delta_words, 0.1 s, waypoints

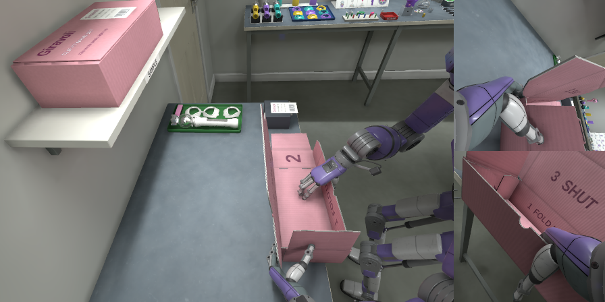R 274 741 481, -4 100 0, -96 -4 -27, 96, tips 15 -7 124, 20 102 125, 3 107 123, -13 96 122. L 134 649 256, 47 8 88, 75 -55 -36, 84, tips 15 -1 126, 21 -98 126, 3 -103 125, -13 -107 120. Base. Camera 1552, -5 73 68, 100 6 0

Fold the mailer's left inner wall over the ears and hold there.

R right 5 down 16 away 3 tipaway 1 tipright 4 close 15t500501500i501498501m501493503r500500500 L right 3 tipaway 1 ccw 3 tipleft 1 close 1t501503499m501504501r500504501 B499500500
